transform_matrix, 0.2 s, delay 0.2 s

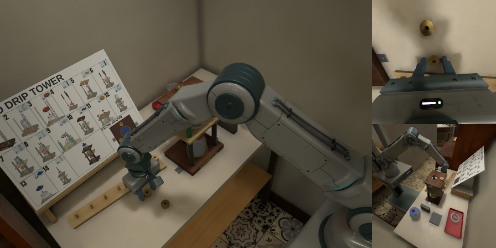R 596 237 16, 0 0 -100, -8 100 0, 41. Camera 88 473 844, 54 -46 -70, -69 -72 -7
matrix: -0.996 -0.085 -0.004 0.596 -0.085 0.996 -0.003 0.237 0.004 -0.002 -1.000 0.016; gripper: 0.041

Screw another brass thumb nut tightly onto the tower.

matrix: -0.996 -0.085 -0.004 0.596 -0.085 0.996 -0.002 0.237 0.004 -0.002 -1.000 0.024; gripper: 0.001
